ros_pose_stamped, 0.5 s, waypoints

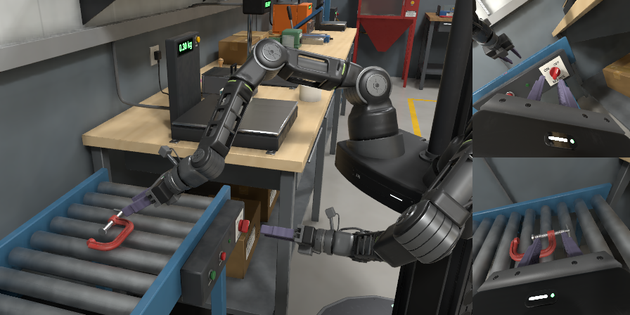R 737 -328 863, 62 -54 -57, -66 -75 0, 50. L 397 -182 760, 62 -78 -7, -60 -42 -68, 32. Camera 969 706 1451, -43 -81 -40, -88 47 0
right_pose: {position: {x: 0.7370, y: -0.3279, z: 0.8630}, orientation: {x: 0.829, y: -0.310, z: 0.435, w: 0.164}}
right_gripper: {position: 0.0502}
left_pose: {position: {x: 0.3968, y: -0.1823, z: 0.7598}, orientation: {x: 0.497, y: -0.538, z: 0.679, w: 0.050}}
left_gripper: {position: 0.0319}

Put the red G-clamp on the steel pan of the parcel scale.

right_pose: {position: {x: 0.7726, y: -0.3570, z: 0.8176}, orientation: {x: 0.825, y: -0.318, z: 0.436, w: 0.169}}
left_pose: {position: {x: 0.3970, y: -0.1824, z: 0.7596}, orientation: {x: 0.497, y: -0.538, z: 0.679, w: 0.050}}
